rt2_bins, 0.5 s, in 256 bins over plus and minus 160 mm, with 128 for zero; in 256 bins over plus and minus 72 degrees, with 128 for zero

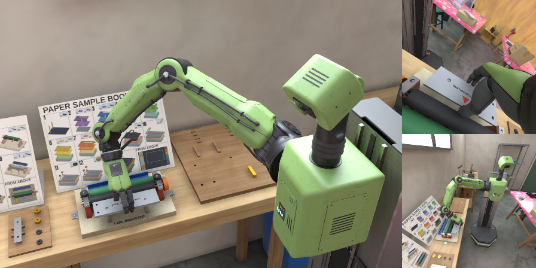R 449 -399 85, -1 -3 -100, -1 100 -3, 64, tips 15 8 125, 24 87 126, 6 87 125, -11 43 56. Base. Camera 532 629 1052, -25 -77 -58, -95 31 -1

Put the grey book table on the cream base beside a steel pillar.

0 128 128 138 130 129 128 66 127 125 128 128 128 128 128 128 128 129 126 136 128 128 128
